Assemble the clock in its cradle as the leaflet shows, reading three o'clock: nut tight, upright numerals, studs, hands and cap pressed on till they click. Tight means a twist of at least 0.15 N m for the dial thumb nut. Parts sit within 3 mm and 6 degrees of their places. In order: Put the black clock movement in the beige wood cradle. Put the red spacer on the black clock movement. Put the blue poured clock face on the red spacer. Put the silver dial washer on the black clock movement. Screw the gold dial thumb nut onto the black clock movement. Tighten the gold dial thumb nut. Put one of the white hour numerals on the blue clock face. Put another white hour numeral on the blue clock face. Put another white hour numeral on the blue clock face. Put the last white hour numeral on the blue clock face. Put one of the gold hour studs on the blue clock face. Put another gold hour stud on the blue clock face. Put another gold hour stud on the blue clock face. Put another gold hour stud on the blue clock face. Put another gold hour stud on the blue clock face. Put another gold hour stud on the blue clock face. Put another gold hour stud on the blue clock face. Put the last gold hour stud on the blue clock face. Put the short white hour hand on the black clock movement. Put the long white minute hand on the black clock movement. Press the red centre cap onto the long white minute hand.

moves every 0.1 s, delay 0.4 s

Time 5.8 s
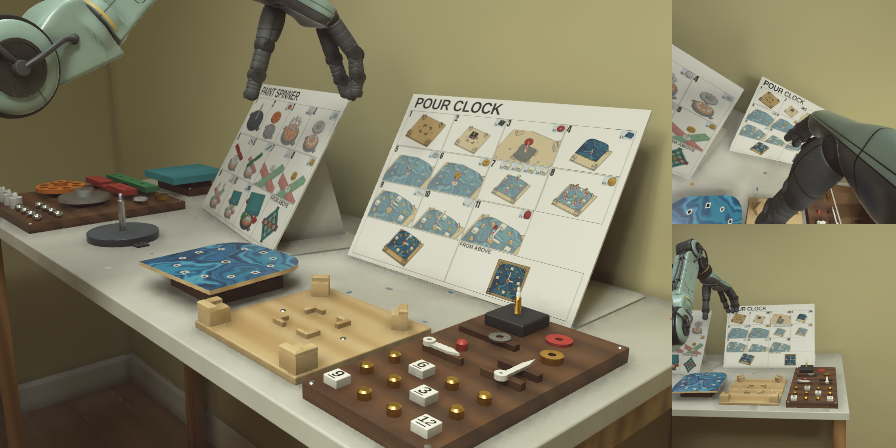C514 R487511502500600500595500530115t519487648i527625649m505626650r484626645e413501435

hold
R500502500
R500509500e500509500
R500517500e500518500
R500523500e500522499
R501525500e499522498
R500523500e499521499
R499521499e500521499
R500520499e500521500
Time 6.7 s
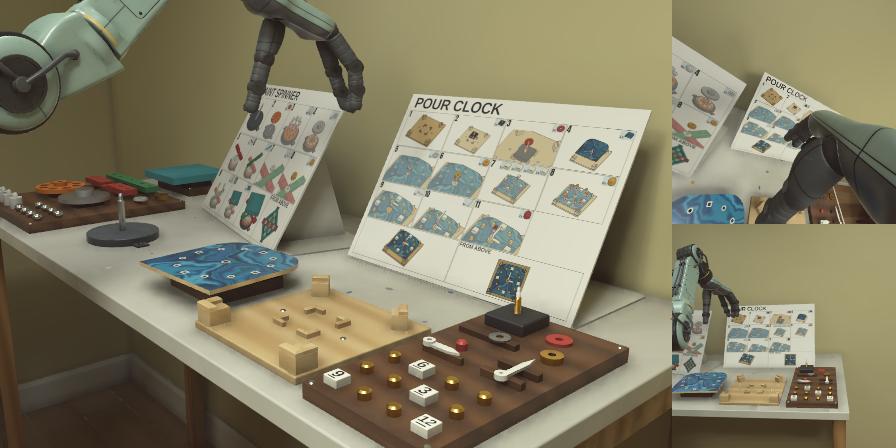C514 R487518502500600500595500530115t519487648i527625649m505626650r484626645e412508435

R500518500e501520501
R500512500e502517503
hold
R500500500
hold
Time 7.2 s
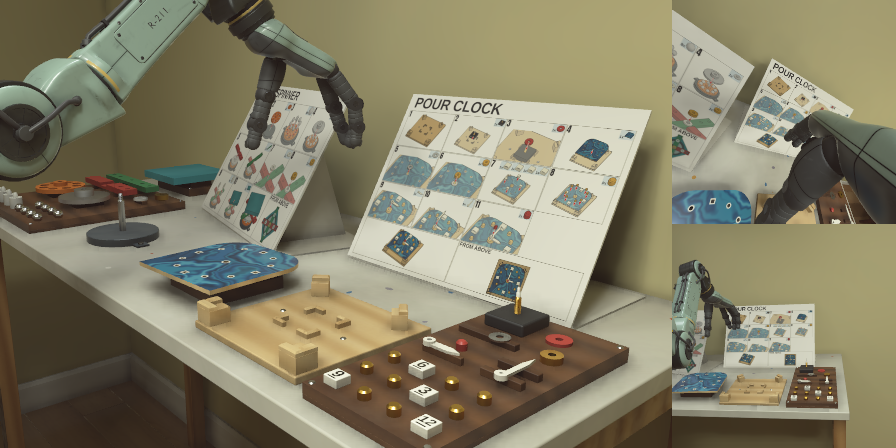C514 R487530502500600500595500530115t519487648i527625649m505626650r484626645e412519435

hold
hold
hold
Ri498500500m500489500r500496501
Ri496500500m500459491r500473498
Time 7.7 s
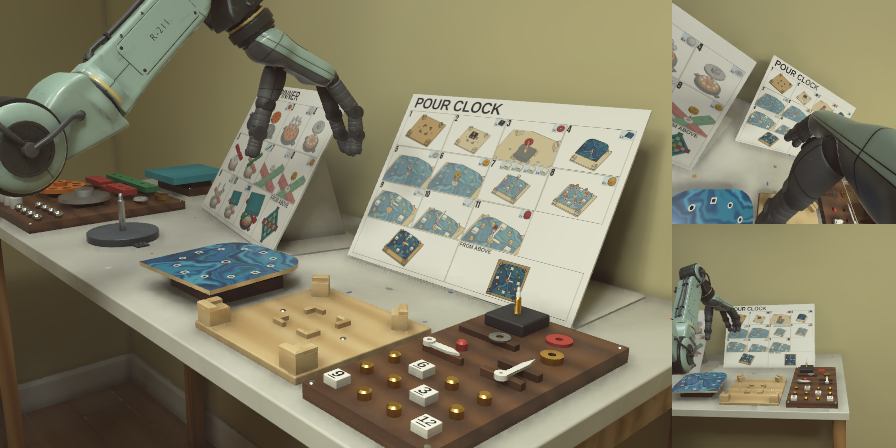C514 R487531502500600500595500530115t519487648i527625649m505626650r484626645e413521435

Ri494500499m501435465r501433476
Ri494500499m503444447r502431446
Rm501472457r503458440
Rm501494478r502489461
Rm501499490r501501487
Rr500500496
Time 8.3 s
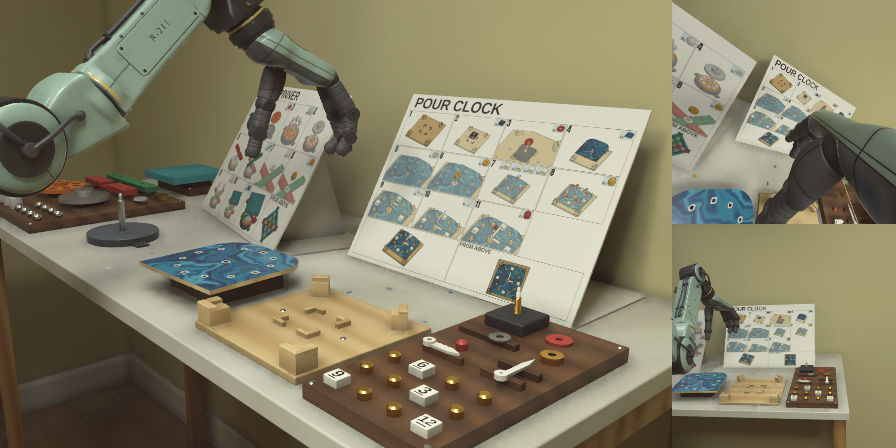C514 R487531502500600500595500530090t519487648i522624649m507568627r484573633e413522435

hold
hold
hold
R507503494t500502501i500492502
R516508487t500505501i500488502
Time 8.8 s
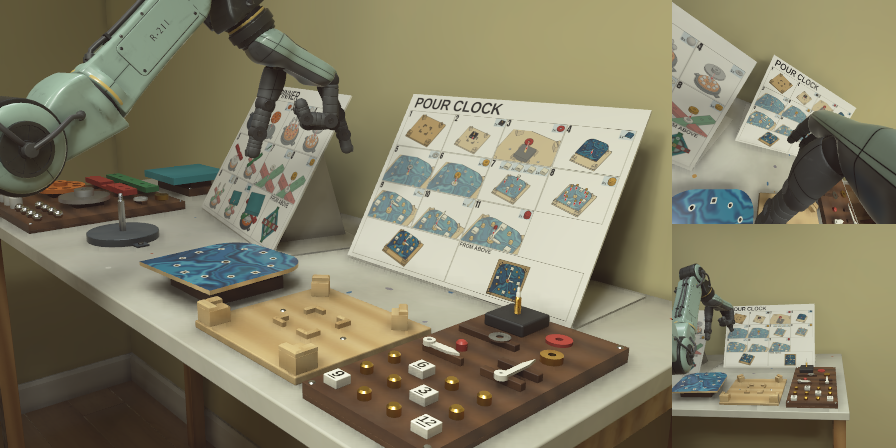C514 R487531502500600500595500530083t519487647i519625648m508553590r486548581e413522435

R526513480t500508501i500487501
R534516473501499499500t500510501i500489500
R538519469501499498500t500510501i500490500
R540519468i500490496
R540519468501500498500t500504498i500490490
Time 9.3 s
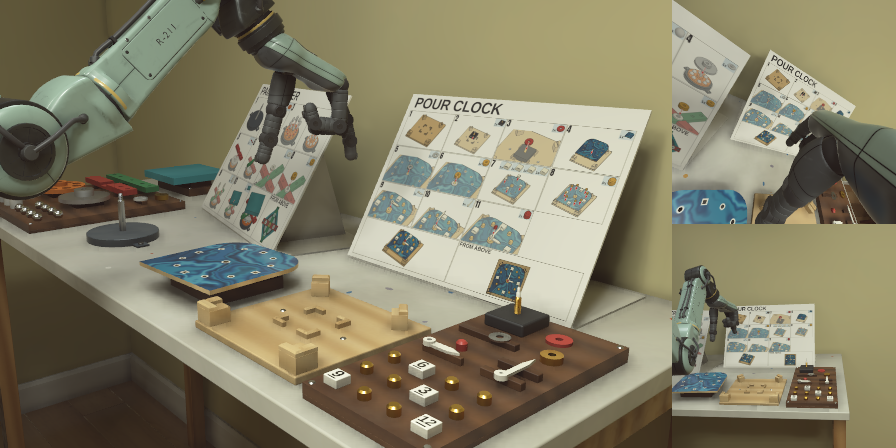C514 R493534497500600500595500530073t520491648i519613650m508553590r486548580e415522432

R540519468501499497500t500503498i502490486
R540520468501499497500t499506499i502491485
R540519468501499497500t500508499i502491490
R540519468501499497500t500509495i501491495
R540519469501500497500t501510488i501490499
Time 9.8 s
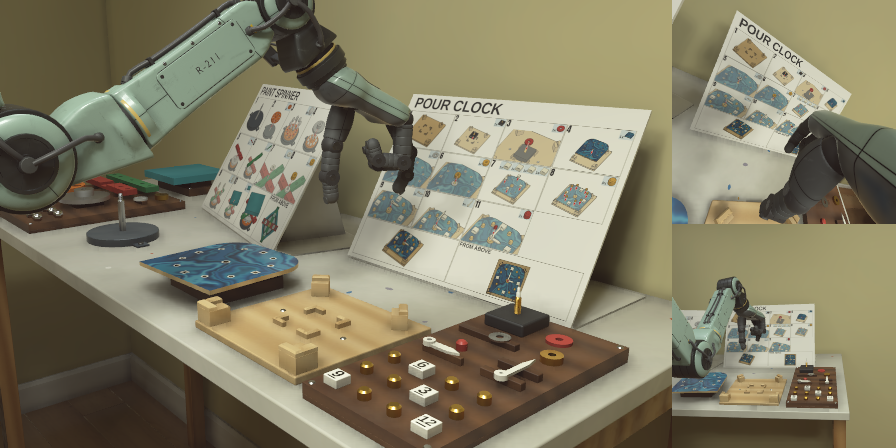C514 R513543482502600501595498532053t520502649i520596643m508553590r486548580e420523424

R540519468501500497500t502511482i501490500
R540519468501499497500t502511485i501496500
R539518469t501510492i500496500
R536516472t500510497
R527512479500500498500t500507499
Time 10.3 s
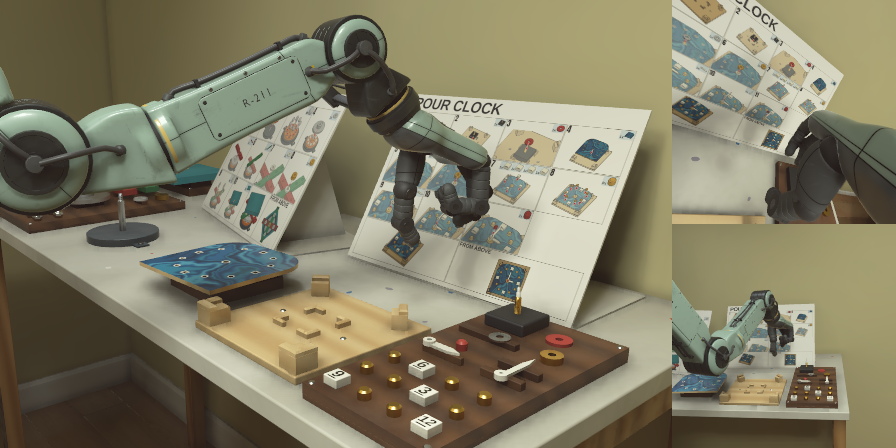C514 R537555463506600502594494533028t521519637i523579630m508553590r486548580e430520414

R517508486t500507500i500499500
R508504493t501503500
Rt501503500
Rt500503500
R500500501t500502499i500496499m500500499r500500499
